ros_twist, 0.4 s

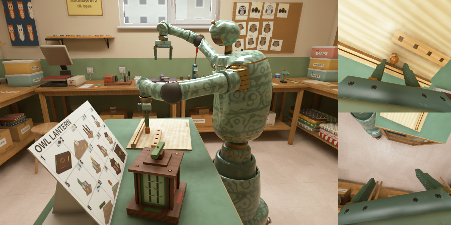R 504 -341 396, 1 2 -100, 82 57 2, 110. L 534 143 72, 0 0 -100, -28 96 0, 46. Base. Camera 289 1186 481, 11 -94 -31, -99 -11 0

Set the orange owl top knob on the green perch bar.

right_twist: {linear: {x: 0.000, y: 0.000, z: 0.000}, angular: {x: 0.00, y: 0.00, z: 0.00}}
right_gripper: {position: 0.110}
left_twist: {linear: {x: -0.003, y: -0.003, z: -0.089}, angular: {x: 0.00, y: 0.00, z: 0.00}}
left_gripper: {position: 0.046}
cmd_vel: {linear: {x: 0.000, y: 0.000}, angular: {z: 0.000}}
